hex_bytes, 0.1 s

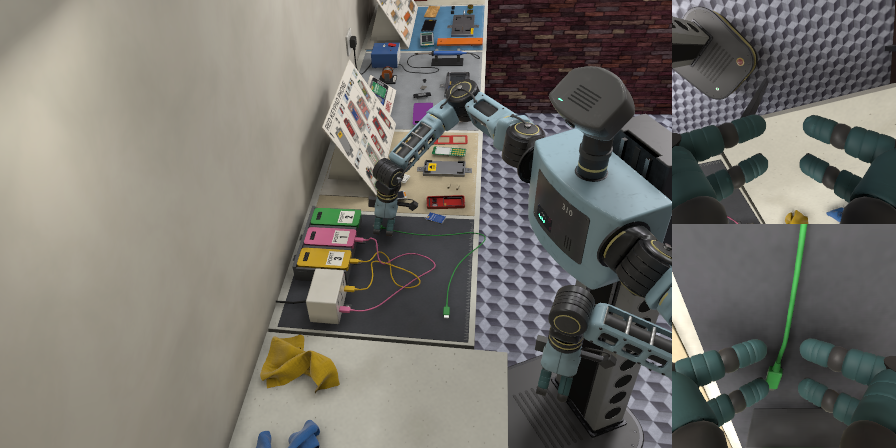R 7 1319 1436, -10 99 2, -19 0 -98, 23, tips 19 -20 109, 19 19 109, -19 19 109, -19 -20 109. L 315 1120 735, -1 100 0, -44 0 -90, 26, tips 19 21 109, 19 -21 109, -19 -21 109, -19 21 109. Base. Camera 1321, -7 66 75, 99 11 0

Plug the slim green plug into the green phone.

7FC7FC800800800800CAB800800800800800800800800800800800800800800800800800800C5C800800800800800800800800800800800800800800800
